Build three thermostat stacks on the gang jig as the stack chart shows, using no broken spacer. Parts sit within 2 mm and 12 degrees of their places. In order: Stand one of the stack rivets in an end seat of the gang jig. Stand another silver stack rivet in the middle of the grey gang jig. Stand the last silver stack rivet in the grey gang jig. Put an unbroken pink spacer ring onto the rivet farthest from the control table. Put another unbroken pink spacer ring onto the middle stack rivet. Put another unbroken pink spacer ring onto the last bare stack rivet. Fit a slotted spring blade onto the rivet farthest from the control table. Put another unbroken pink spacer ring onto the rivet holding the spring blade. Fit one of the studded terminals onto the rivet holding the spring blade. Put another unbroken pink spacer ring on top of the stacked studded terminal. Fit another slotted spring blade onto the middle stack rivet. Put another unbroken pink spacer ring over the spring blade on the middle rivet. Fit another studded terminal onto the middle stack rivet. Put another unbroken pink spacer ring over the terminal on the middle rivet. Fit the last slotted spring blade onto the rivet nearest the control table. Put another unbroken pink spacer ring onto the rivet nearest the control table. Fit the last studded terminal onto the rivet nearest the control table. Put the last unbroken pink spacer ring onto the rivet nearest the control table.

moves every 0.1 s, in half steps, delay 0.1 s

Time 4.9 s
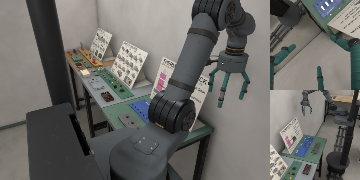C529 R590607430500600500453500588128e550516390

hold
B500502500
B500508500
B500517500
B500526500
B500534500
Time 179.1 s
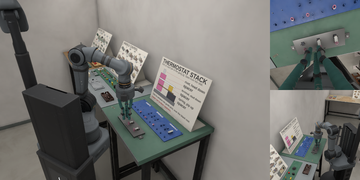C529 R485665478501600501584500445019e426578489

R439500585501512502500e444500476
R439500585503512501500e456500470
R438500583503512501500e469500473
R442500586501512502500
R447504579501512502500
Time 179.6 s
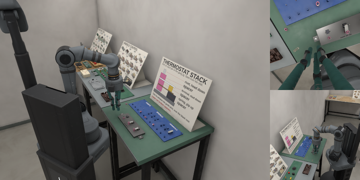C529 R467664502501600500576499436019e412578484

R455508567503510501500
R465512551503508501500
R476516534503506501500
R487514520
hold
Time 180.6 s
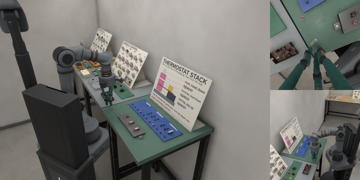C529 R455668519500600501571500429019e411578483

R521516501
R527522500
R527524500
R522522500
R513518500
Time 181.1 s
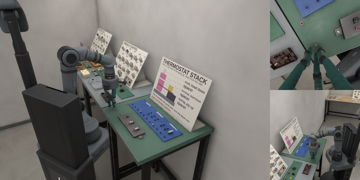C529 R460672519500600501571500429019e415578487

R504514500
R500508500
R500504500
R501504502500486500500
R502504504500458500500
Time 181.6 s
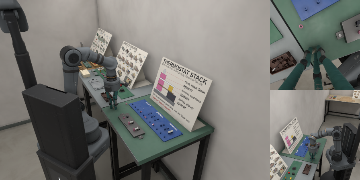C529 R462675520500600501571500429019e417578488

R504504503499438498500
R505504506500430500500
R506504504500430500500
R504504505502430499500
R502504508501428497500
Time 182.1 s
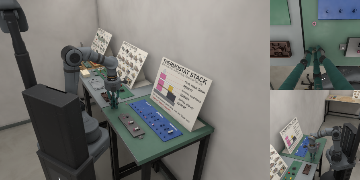C529 R462675520499600500596501472019e419578489

R501504511500428500500
R499504507500430500500
R498504505500430500500
R497504504500430500500
R497504504500432500500
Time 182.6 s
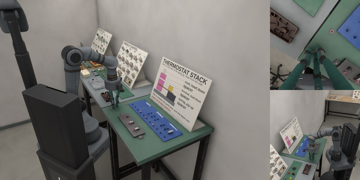C529 R462675522500600500593500536019e419578489

R497504504500432500500
R495504504500430500500
R496504502500444500500
R498504501500472500500
R498496501500494500500
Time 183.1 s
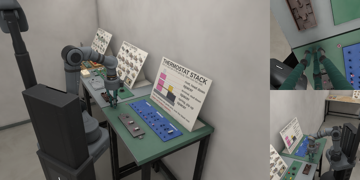C529 R462675523500600500560500580019e419578489

R500484500499504503500
R501478497496512506500
R499480494493520512500
R499488494491524513500
R499494494489524514500
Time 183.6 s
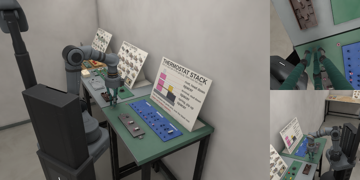C529 R462672522497600499560503580019e421578490

R496496493489526514500
R498496492487526515500
R499496494487524515500
R499498494486524513500
R497498495487522511500e527514518
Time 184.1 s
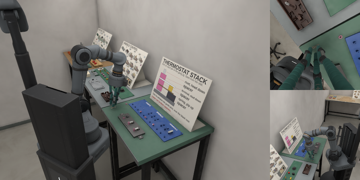C529 R461670520481598490576521561019e430580496

R499498494489518510500
R497500495491516509500
R501500497494512505500
R499500498495506503500
R499500498498502501500
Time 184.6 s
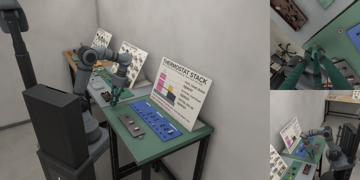C529 R461669519470594485583533545019e436582499

hold
hold
hold
R497502504500506500481
R497506504500512500500
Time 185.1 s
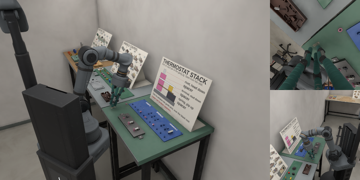C529 R461669519470594484583534544019e436582500

R495508504500518500500
R496508506500522500500
R496508506500524500500
R496510506500522500500
R495512504500518500500
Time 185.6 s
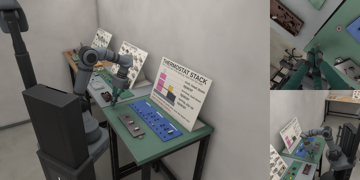C529 R460671520468594489588534532002e437582499

R495512504500514500500
R499512503500508500500
R497512499
R494508496
R483506493
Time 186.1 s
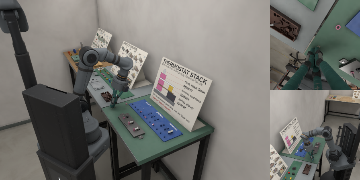C529 R459674521466594493592534520002e437582499

R472506487500500500500
R461506483
R455506480
R451506477
R455506480
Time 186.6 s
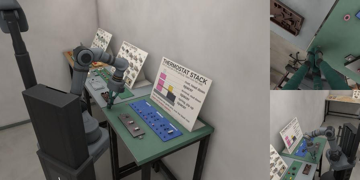C529 R452674518468594494592533520002e430581495

R459506484
R468506489
R476506492
R485506496
R490504498
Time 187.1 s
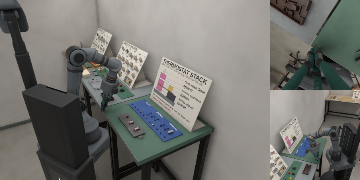C529 R444674515468594494592533520002e423579491

R493492499498502501500
R495480498498506496500
R499480498
hold
hold
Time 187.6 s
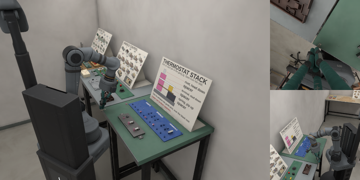C529 R443671514469595494593531517002e420579489

hold
R497498499499510494500
R495496498498520487500
R491498495498530479500
R491498495499538471500
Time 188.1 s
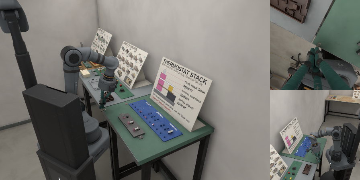C529 R443671514471596495595529512002e417578487

R490500494502544468500
R489500492505548469500
R490500494508548471500e442500430
R491500495509544473500e455498431
R490500494508538476500
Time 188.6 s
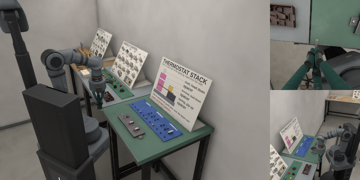C529 R440671512499600505596502471002e399578472

R494502496508532480500
R497502499505518491500
hold
R500500500500502500500
hold
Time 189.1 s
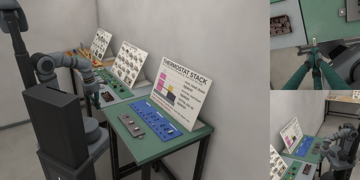C529 R438671511514599509586492450002e393579462

R500500500
hold
R500498500500500500517
R500490500496500506500
R499478498495500512500
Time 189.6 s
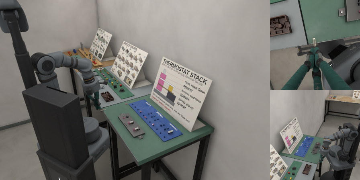C529 R438671511514599509586492450003e393579462

R500470500492500515500
R497468499490500516500
R496472502491500513500
R498480501494500510500
hold
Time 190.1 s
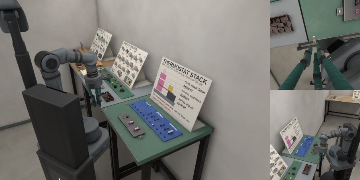C529 R438664511502600502587499450019e396578468

R499498498499500503500
hold
hold
hold
R502500499500504500500
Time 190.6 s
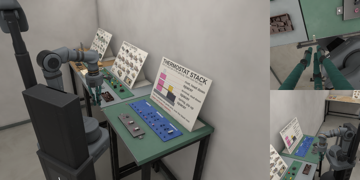C529 R438662511500600500587501450019e397578469

R502498495500510500500
R503498492500514500500
R502498495500512500500
hold
hold
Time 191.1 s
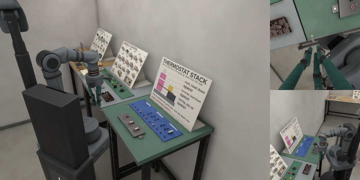C529 R438662510499600500582501443019e397578469

R500500500
hold
R500504500501500497500
R502510499505500491500
R502516499507500483500
R500518500509500482500
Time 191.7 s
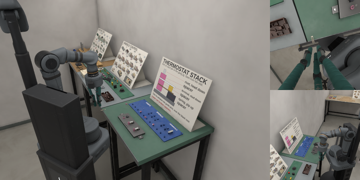C529 R438663510502600502582499443019e396578468

R501514502505500488500
R501506502502500495500
hold
hold
hold
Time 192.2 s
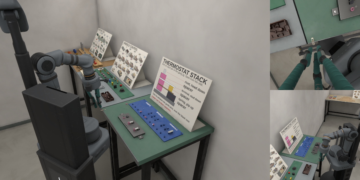C529 R439666510512599506582494443019e392579463

hold
R502500499 B500500501
B500500502
R504500498500502500500 B500500504
R506500499 B500500505
R508500498500504500500 B500500507
R508500498 B500500508
R508500498500504500500 B500500509
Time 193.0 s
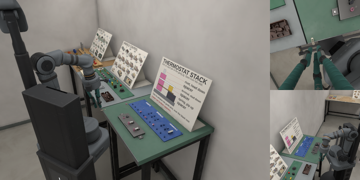C529 R439666510512599506582494443019e392579463

R510500497500504500500 B500500510
R513500498500504500500 B500500511
R513500498500506500500 B500500513
R514500497500506500500 B500500514
R514500497500506500500 B500500515
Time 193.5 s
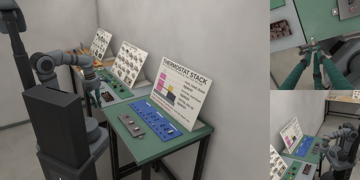C529 R439666510511599506582494442019e392579463

R516500497500506500500 B500500516
R518500496500506500500 B500500517
R518498496500508500500 B500500518
R519498498500508500500 B500500519
R521500497499508498500 B500500520
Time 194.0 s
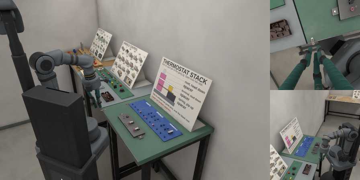C529 R439666510511599506582494443019e391579464

R521502497499508498500 B500500521
R520500495500508500500 B500500522
R522500494500510500500e511498508 B500500522
R524500495500510500500 B500500522
R524500495500508500500 B500500523
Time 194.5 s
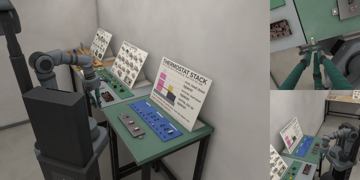C529 R439666510511599506582494442019e391578464

R525500497500508500500 B500500524
R524500495500510500500 B500500525
R524500495502510499500 B500500525
R524500495501510497500 B500500525
R524500495499510498500 B500500525
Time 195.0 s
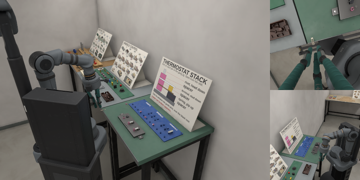C529 R439666510511599506582495443019e390578465

R524500495500510500500 B500500525
R524500495500510500500 B500500525
R526500494500510500500 B500500525
R526500494500510500500 B500500525
R524500495500510500500 B500500525
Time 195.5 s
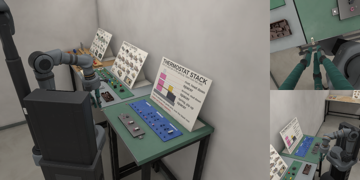C529 R439666510511599506582494443019e390578465

R524500495500510500500 B500500525
R524500495500510500500 B500500525
R525500497500510500500 B500500524
R522500496499510498500 B500500523
R522500496499510498500 B500500523
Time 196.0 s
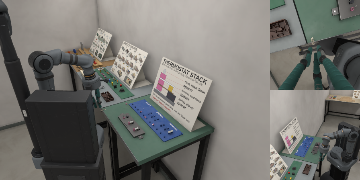C529 R439666510511599506582494443019e389578466

R522500496500508500500 B500500523
R522500496500508500500 B500500522
R521500497500508500500 B500500521
R520500495500508500500 B500500520
R520500495500508500500 B500500520
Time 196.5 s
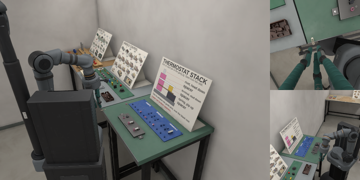C529 R439666510511599506582494443019e389578466

R518500496500508500500 B500500518
R516500497500508500500 B500500517
R517500498500506500500 B500500517
R517498498500506500500 B500500516
R514500497499506498500 B500500514
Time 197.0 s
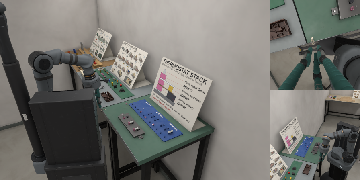C529 R438666510511599506582494443019e389578466

R512500497499506498500 B500500513
R512500497500504500500e508500498 B500500512
R512500497500504500500 B500500511
R510500497500504500500 B500500510
R507500501 B500500509
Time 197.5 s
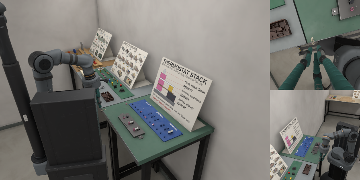C529 R439666510511599506582494443019e390578466

R507500501500502500500 B500500507
R506500499500502500500 B500500506
R504500498500502500500 B500500505
R502500499
R502500499 B500500501
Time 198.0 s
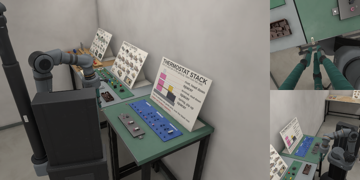C529 R438666510511599506582494443019e390578466

hold
hold
R500506500502500495500
R503512501505500488500
R500516500506500486500
R501516502508502485500e476498483
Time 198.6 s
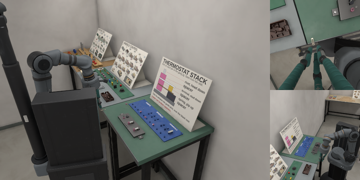C529 R439667510515599507582492443019e388578464

R501514502507502488500e478500486
R501510502505500491500
R502504499502500495500
hold
hold
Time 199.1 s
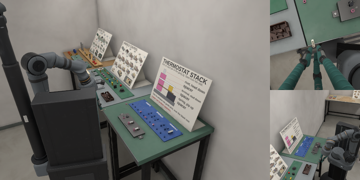C529 R439670510525596512580486442019e384578460

hold
R503508505498500505500
R504518509496498511500
R507522510495498512500
R505522506495500509500
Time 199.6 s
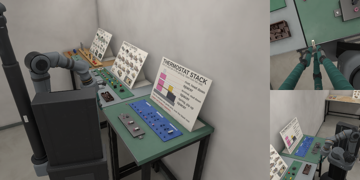C529 R440673511520597510581489442019e387578464

R502518504
R501512502
Re496498506
R499502498
R501502502
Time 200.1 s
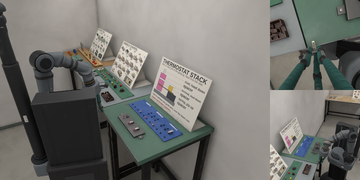C529 R440676512518598509581491443019e390578468

R500502500
R500502500500500500481
hold
hold
hold
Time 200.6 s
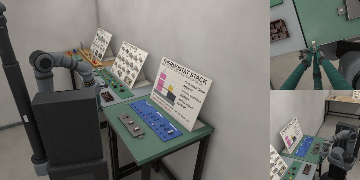C529 R440676512518598509581491443013e389578468

hold
hold
hold
hold
hold
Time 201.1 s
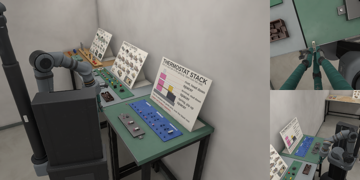C529 R440676512518598509581490443012e389578468

hold
R502480499
R505458496499500503500
R525444483498498505500
R548444470494496510500
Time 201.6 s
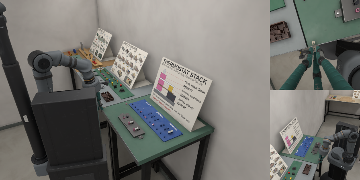C529 R441670511517598509582491443012e388578467

R568460458492496515500
R578480451490494516500
R584494448491494518500e578504564
R583498446492494515500e589504568
R584502448493494517500e601506557
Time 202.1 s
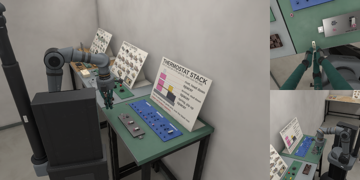C529 R458663501504600503585498447012e400578479

R579502448493494517500
R570506452492496515500
R557510461494496510500
R537516475495496504500
R518520487498498501500
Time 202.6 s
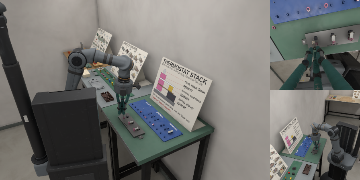C529 R478664488489599496587508451012e427582488

R507514496
R500504500500500500500
R500500500
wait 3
R498502501
R498504501
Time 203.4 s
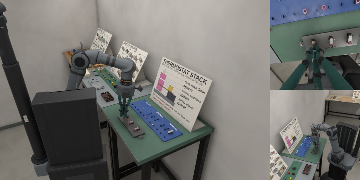C529 R480667487489599496587508452012e430583488

R497504499
R496502497
R496500497
R497500499
hold
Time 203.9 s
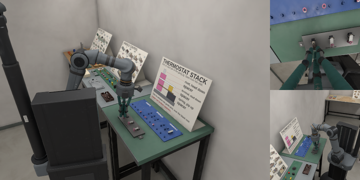C529 R479667487489599496587508452012e430583488

R500502500504500494500
R500504500507500488500
R500504500509502482500e460486495
R500504500509502482500
R501502502505500488500
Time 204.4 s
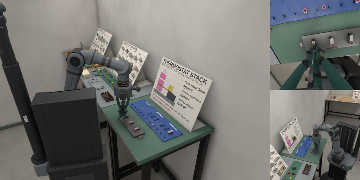C529 R479668487495600499588504452012e424581487

hold
hold
hold
R499504498503500496500
R499508498505500491500e482494504
